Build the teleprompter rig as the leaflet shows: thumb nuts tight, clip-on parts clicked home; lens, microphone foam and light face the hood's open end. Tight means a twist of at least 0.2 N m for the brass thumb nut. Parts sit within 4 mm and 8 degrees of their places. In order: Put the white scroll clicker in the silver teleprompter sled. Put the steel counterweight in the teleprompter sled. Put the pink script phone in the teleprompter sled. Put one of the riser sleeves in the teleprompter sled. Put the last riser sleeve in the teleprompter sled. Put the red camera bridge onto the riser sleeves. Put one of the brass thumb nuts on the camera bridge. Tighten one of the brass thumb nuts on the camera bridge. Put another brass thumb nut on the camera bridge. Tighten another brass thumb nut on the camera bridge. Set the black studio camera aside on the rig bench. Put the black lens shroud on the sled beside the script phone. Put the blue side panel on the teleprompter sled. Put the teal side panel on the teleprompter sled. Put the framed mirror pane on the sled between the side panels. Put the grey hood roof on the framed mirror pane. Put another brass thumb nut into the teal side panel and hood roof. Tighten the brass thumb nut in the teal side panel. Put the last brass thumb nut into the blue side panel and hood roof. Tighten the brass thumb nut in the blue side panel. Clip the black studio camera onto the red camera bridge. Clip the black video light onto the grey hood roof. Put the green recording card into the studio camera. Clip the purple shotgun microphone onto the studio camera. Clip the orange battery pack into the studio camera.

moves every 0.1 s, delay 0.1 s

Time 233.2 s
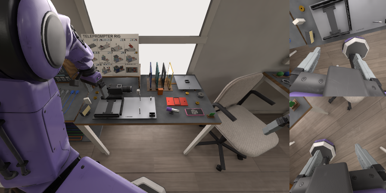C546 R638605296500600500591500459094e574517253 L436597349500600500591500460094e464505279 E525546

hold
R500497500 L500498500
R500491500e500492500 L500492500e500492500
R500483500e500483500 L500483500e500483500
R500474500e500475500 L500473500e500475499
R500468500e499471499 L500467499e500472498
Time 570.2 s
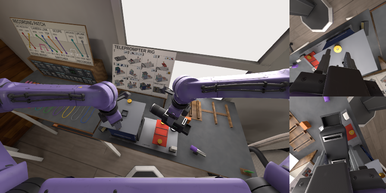C551 R532617311500600500448500415056e605532281 L465618304500600500441500581039e386547281 E500552

R486544499500481500500e487523528
R494563499500491501500
R499569499500497501500
R501562499
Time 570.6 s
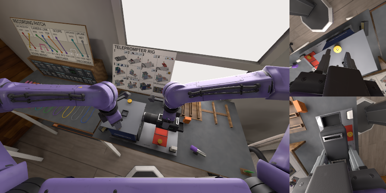C551 R526630311501600499475500403056e598541292 L465618304500600500441500581039e386547281 E500552

R501549498
R501529498
hold
R501503499
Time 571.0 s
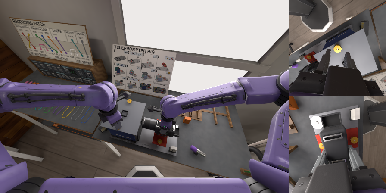C552 R526645310500600499476499403056e596546296 L465619304500600500441500581039e386547280 E500552

hold
hold
hold
R500501500
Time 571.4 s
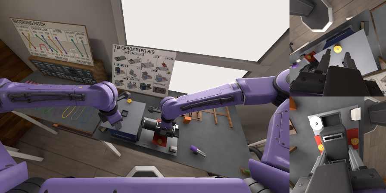C551 R526647310500600499475499403056e595547296 L465619304500600500441500581039e386547281 E500552

R501503500
R501505500
R501505500
R500504500
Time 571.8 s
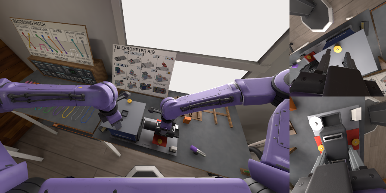C551 R526648310500600499475499403056e595548296 L465619304500600500441500581039e386547281 E500552

R500503500
hold
R500500500500500500500
hold
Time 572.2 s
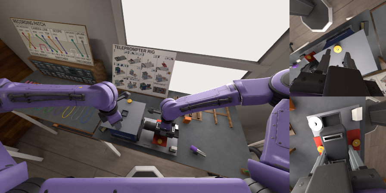C551 R526650310500600499475499403056e595548297 L465619304500600500441500581039e386547281 E500552

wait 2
R500502500
R500506500
R500510500
R501512500
R501513500
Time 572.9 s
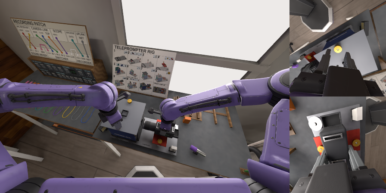C551 R526650311500600500475500403056e595549298 L465619305500600501441500581039e386547282 E500552

R501512500
R500507500e501508502
R500503500e501507501
R500500500e501504500
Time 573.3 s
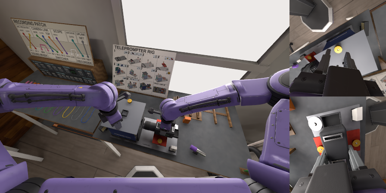C551 R526650311500600500475500403056e595549298 L465619305500600501441500581039e386547282 E500552

R500498501e501500499
R500496501e500498499
hold
R500495501
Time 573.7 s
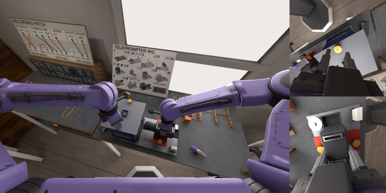C551 R526650310500600500475500403056e595549297 L465618304500600500441500581039e386547281 E500552

hold
hold
R500497501
R500501501499500500513
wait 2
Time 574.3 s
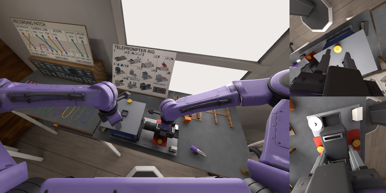C551 R526650311500600500475500403069e595549297 L465618304500600500441500581039e386547281 E500552

hold
R500499499
R500490499
R500479499
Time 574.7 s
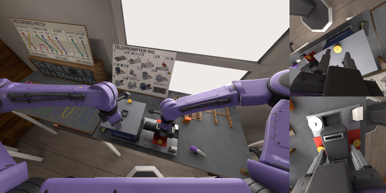C551 R526650311500600499475499403069e595549297 L465619304500600500441500581039e386547281 E500552

R500467500500503500500
R500460499500507500500
R500460500500512500500
R500465500499516500500
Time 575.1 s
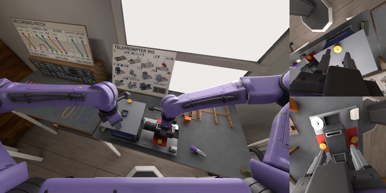C551 R526642311500600499472499404069e597544294 L465619304500600500441500581039e386547281 E500552

R500470500499519500500e503483488
R500475500499519500500e502485489
R500481500500517500500e501488491
R500488499500513500500e499491494
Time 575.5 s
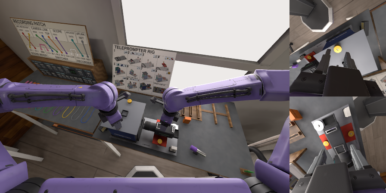C551 R526631311499600499454499411069e598538290 L465619304500600500441500581039e386547281 E500552

R500494499500508500500e499495497
Re499498499
hold
hold
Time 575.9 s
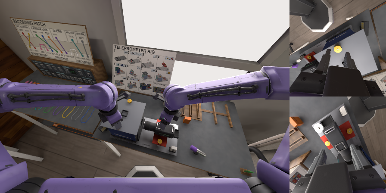C551 R526628310499600499444499417069e598535288 L465618304500600500441500581039e386547281 E500552

B499500499
B493500490
B482500472
R501499498 B469501453
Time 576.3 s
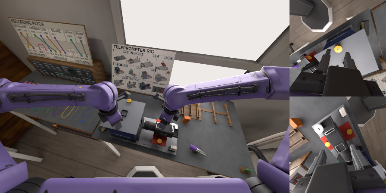C552 R526628310500600499444499417069e598535289 L465619304500600500441500581039e386547279 E500552

B460502440
R503498495501501500500 L503498495501501501500 B457503436
B460502440
R499500501 B468502453
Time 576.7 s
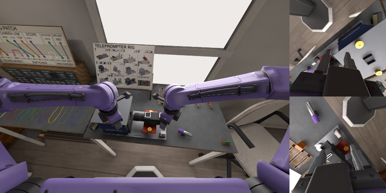C551 R526628311499600499444499417069e596535294 L465618305500600501441499581039e384547281 E500552

B480501471
R497501504
R498501504 L498501503
hold
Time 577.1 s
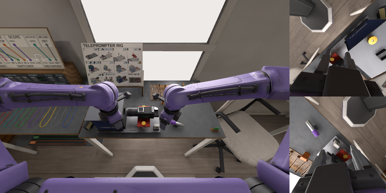C551 R526628311500600500443499418069e598535289 L465618305499600501442499581039e387547282 E500552

hold
R500499498500499500500 L500499498500499500500
hold
hold
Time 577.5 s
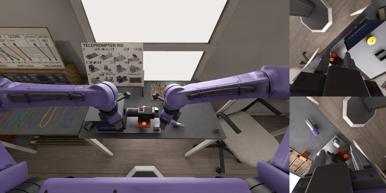C551 R526628311500600499444499417069e598535288 L465618304500600500442499581039e386547281 E500552

hold
R509497502500507500460 L493494503499493501540
R520494501500516500460 L485488504498486503540
R536497502500528500460 L473486507496474505540
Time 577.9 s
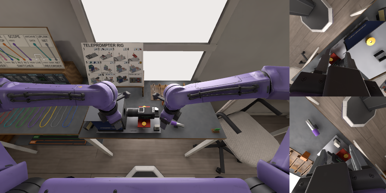C552 R529627311500600499439499421033e600535286 L463617305499600499437500577072e386546279 E500552

R548504503500537500485 L466488509494466506522
R556513505500542500500 L460493512492460506500
R559519506500545500500e535512468 L458497513490458506500
R560522506500545499500e534516469 L457501513490457505500
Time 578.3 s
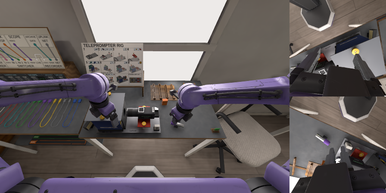C551 R542629312499600500414499448018e608535280 L453614308495600492414500551094e383544275 E500552

R560523505500546499500 L458502512489457504500
R560523504500546499500 L458503512489457503500e486510484
R560524504500546499500 L459503512489457501500
R560524505500546499500 L460503513489456500500
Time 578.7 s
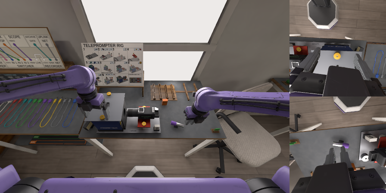C551 R562636314498600500400498497018e619541269 L439615311499598478400500506094e379546269 E500552

R560524505499546499500 L460503514489456499500
R560524506499546499500e516519475 L461504514489457497500
R561524505499546499500e513516477 L461506515490457496500
R561524505500546498500e511514479 L462507515491458495500
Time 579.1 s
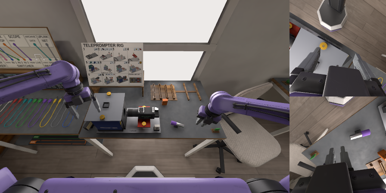C551 R581644316498600500411498546018e626547259 L427616316515594470409501458094e374550264 E500552

R561524505500546498500e508510483 L462508516492457494500
R561524505500546498500e505509489 L462510517493457493500
R561525505499546499500e504508493 L462515517493458492500
R561528505499546499500e504511496 L464526517494461492500
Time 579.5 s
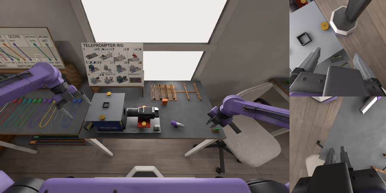C551 R600651318499600500446499584018e629552253 L414618321536589474440501420094e370556257 E500552

R559531505500545499500e504516500 L469538516496465493500
R549532504500537499500 L479553511498476495500
R537530503500528499500 L488563506
R522521502500516499500 L496570502500495499500
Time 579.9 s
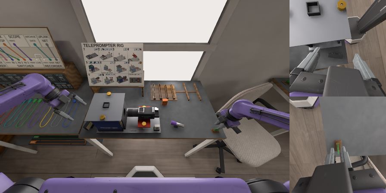C551 R617661320499600500490500599018e631557253 L405631325551585485472500404094e368562253 E500552

L499571501
L500562500
L500549499
L500531499
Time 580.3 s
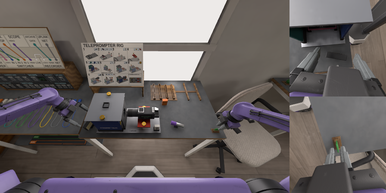C551 R621665320500600500500500600018e631560254 L404653326552584486475499403094e370564260 E500552

hold
hold
hold
hold
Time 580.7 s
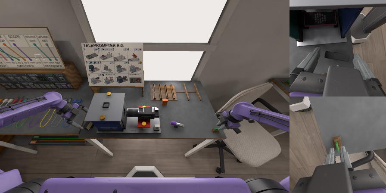C551 R621665320500600500500500600018e631559254 L404658325552585486474500403094e371566263 E500552

hold
L500507500
L500515499500501501500
L500521499
L499522500
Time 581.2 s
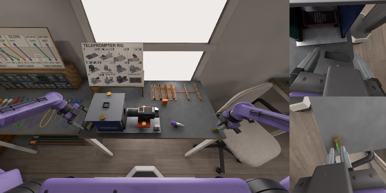C551 R621665320500600500500500600018e631559254 L404660325551585486474500403094e371566264 E500552

L500519500
L500515500501500500500
L500510500
L500505500501500500460
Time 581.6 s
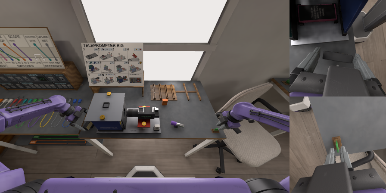C551 R621665320500600500500500600018e631559254 L404667325551585486474500404094e373568267 E500552

L500502500500500500460
L500501500500500500460
L500501500500500500490
L500501500500500500490
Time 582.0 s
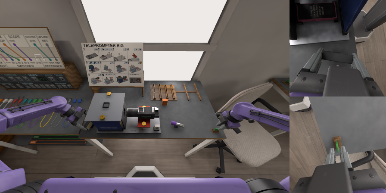C551 R621665320500600500500500600018e631559254 L404668325551585486473500404077e373568268 E500552

R500500500 L500501500500500500490
L500499500
L500488500
R500500500 L499473500e493493484
L499453500e490490476
L500437499e488490469
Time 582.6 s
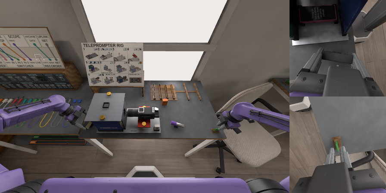C552 R621665320500600500500500600018e631559254 L404663325551585486474500404077e372567266 E500552

L500428499e489491468
L501425499e491493471
L501425499499503500500e494494478
L503425500499507500500
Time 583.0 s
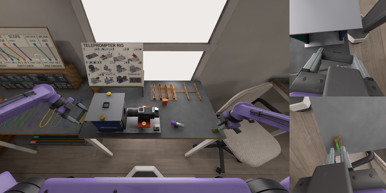C551 R621665320500600500500500600018e631559254 L404641326551585487474501403077e368564256 E500552

L507426500499515500500
L512430500499524500500
L516442500499534500500
L519456501499541500500
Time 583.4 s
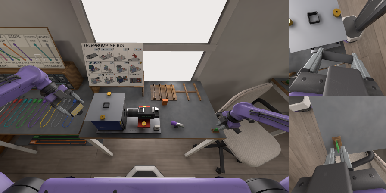C551 R621665320500600500500500600018e631560254 L406618325547585478458500409077e369560254 E500552

L520472501499544500500
L520484502500546499500
L520491502500546499500
L519494503500546499500
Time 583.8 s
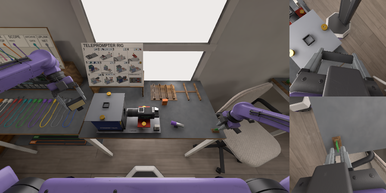C551 R621665320500600500500500600018e631560254 L412609326531585458420500440077e376549266 E500552

L519495504500545500500
L519496505500545500500e526494530
L519496505500545500500
L518496506500546500500
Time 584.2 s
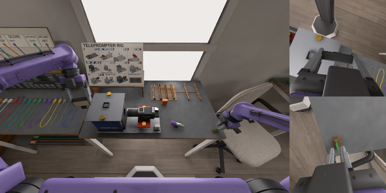C551 R621665320500600500500500600018e631559254 L418607327507585448401500487077e385545278 E500552

L518496507500546500500
L518496507500546500500
L518496508500545500500
L519496509500545500500
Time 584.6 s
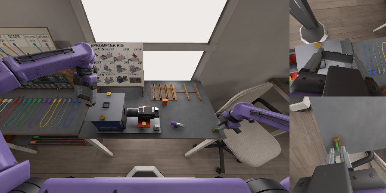C551 R621665320500600500500500600018e631559254 L424606330480585451408500538077e392543285 E500552

L519497510500545500500
L519499510500546500500
L520501511500546500500
L521504511500546500500
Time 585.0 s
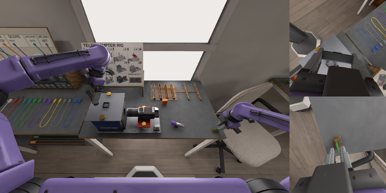C551 R621665320500600500500500600018e631559254 L430605333459585467438500579077e397544289 E500552

L522507512500546500500
L521512511500544499500
L517518509500534499500
L511523506501523499500
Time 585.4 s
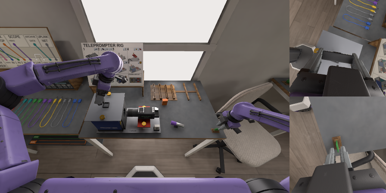C551 R621665320500600500500500600018e631559254 L437607337448585491485501599077e398550293 E500552

L506519503
L502511501500505500500
hold
hold
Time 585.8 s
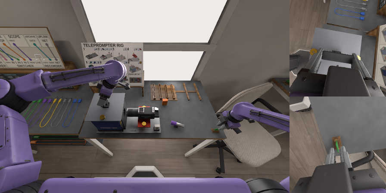C551 R621665320500600500500500600018e631559254 L439613338448585499499500600077e397557294 E500552

hold
L499503500500499500500
L498505500
L499507500500498500500
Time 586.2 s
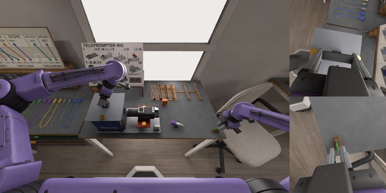C551 R621665320500600500500500600018e631559254 L439614338447585499499501600077e397557295 E500552

L499506499
L500506499
L500505499
hold
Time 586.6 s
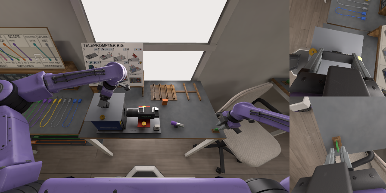C551 R621665320500600500500500600018e631559254 L439616338447585498497501600077e397558295 E500552

L500502500
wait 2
L500505500
L500508500
L500512500
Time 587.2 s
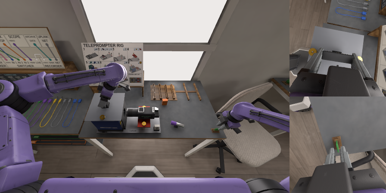C551 R621665320500600500500500600018e631560254 L439616338447585498497500600077e397559295 E500552

L500513500
hold
hold
L499505500500500499500
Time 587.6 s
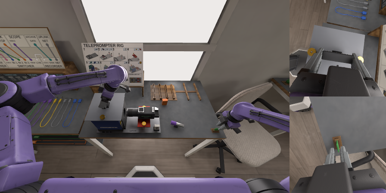C551 R621665320500600500500500600018e631560254 L439618338447585499498500600077e398560296 E500552

L499503500
L499502500
L499500500
hold
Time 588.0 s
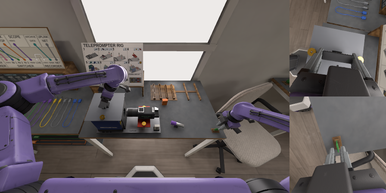C551 R621665320500600500500500600018e631560254 L439618338447585499498500600077e397560295 E500552

L500499500
hold
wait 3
R500507499 L500500500
R501513499500499500500 L500500500500500500514
